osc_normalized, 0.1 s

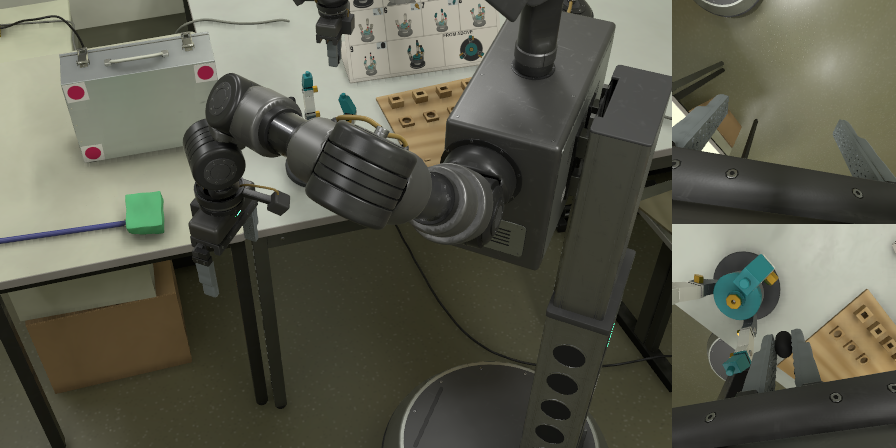R 568 -342 264, -1 0 -100, 15 -99 0, 17. L 359 455 484, 0 0 -100, 0 100 0, 110. Base. Camera -198 1213 1494, 31 -63 -71, -91 -42 -3

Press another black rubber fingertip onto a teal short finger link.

[0.084, 0.052, 0.021, 0.000, 0.000, 0.000, 1.00, 0.000, 0.000, 0.000, 0.000, 0.000, 0.000, -1.00, 0.000, 0.000, 0.000]
